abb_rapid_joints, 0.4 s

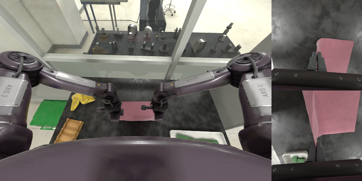R joints 84 28 -127 109 -60 -18 81, 341 -145 937, 0 -11 -99, 100 -4 0, 2. L joints 85 28 -127 110 -53 -17 -105, 341 119 937, 0 0 -100, 100 -4 0, 2. Torso joints 925. Base. Head 0 58. Camera 126 0 1621, 53 0 -85, 0 -100 0
T_ROB_R: MoveAbsJ [84.0,27.6,-126.7,109.0,-59.8,-18.4,81.5], vmax, fine, tool0;
T_ROB_R: g_MoveTo 1.9;
T_ROB_L: MoveAbsJ [84.7,28.1,-127.5,109.9,-53.1,-17.2,-104.6], vmax, fine, tool0;
T_ROB_L: g_MoveTo 1.8;
Set_torso [924.9];
Set_base [0.0,0.0,0.0];
Set_head [0.0,57.9];

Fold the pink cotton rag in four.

T_ROB_R: MoveAbsJ [80.3,29.6,-127.7,114.5,-58.4,-25.0,83.9], vmax, fine, tool0;
T_ROB_R: g_MoveTo 0.1;
T_ROB_L: MoveAbsJ [79.1,30.2,-126.3,114.8,-54.3,-25.1,-102.7], vmax, fine, tool0;
T_ROB_L: g_MoveTo 1.3;
Set_base [0.1,0.0,0.0];
